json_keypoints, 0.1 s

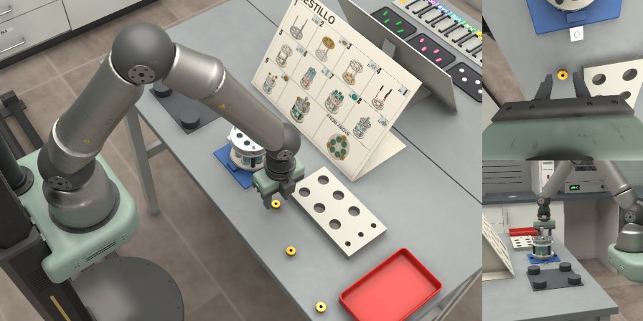R 411 -254 885, 0 1 -100, 100 -9 0, 40. Base. Camera -67 -767 2004, 35 47 -81, 81 -59 0
{"arm": {"points": [411.4, -254.2, 1005.1, 381.5, -250.9, 885.1, 441.2, -256.3, 885.1]}, "base": [0.0, 0.0, 0.000]}

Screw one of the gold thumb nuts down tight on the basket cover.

{"arm": {"points": [411.4, -254.1, 1002.7, 381.5, -250.8, 882.7, 441.2, -256.3, 882.7]}, "base": [0.0, 0.1, 0.000]}
